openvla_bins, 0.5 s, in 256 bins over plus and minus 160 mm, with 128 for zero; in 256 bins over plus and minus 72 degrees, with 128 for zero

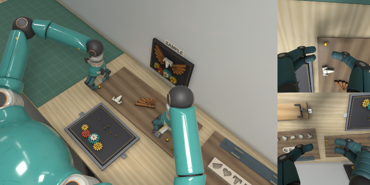R 106 161 926, -4 62 78, -71 -57 42, 50, tips 0 -34 131, 12 33 132, -12 33 132. L -193 -40 1320, -4 63 78, 71 -53 46, 37, tips 0 28 130, 12 -26 131, -12 -27 131. Base. Camera 1074, 4 -61 -79

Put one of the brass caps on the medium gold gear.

128 128 128 128 128 128 101 128 128 128 128 128 128 128 128 128 128 125 138 128 128 128 75 128 128 128 128 128 128 128 128 128 128 128 128
